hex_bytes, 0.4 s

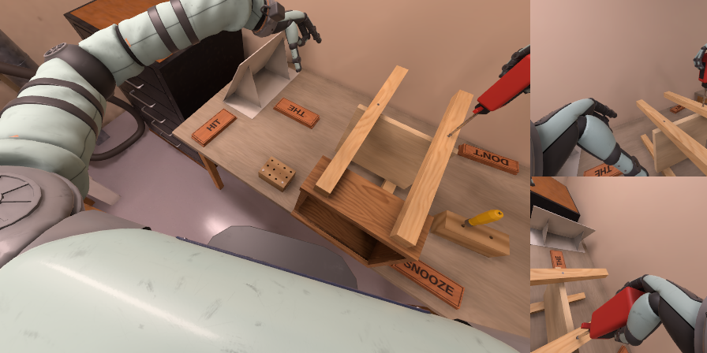R 484 279 351, -7 100 4, 10 -3 99, 31, tips -8 19 100, 19 59 105, 6 67 105. L 100 301 475, 57 79 -22, -53 15 -84, 60, tips 13 10 103, 13 -88 104, 5 -36 62. Base. Head 15 62. Camera 1489, 0 89 45, 100 0 0

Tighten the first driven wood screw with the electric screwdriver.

7F77FD819800800800CDA8218067F98008008007FF7EA7F580080080080080080040C800800800800800800800800800800800800800800
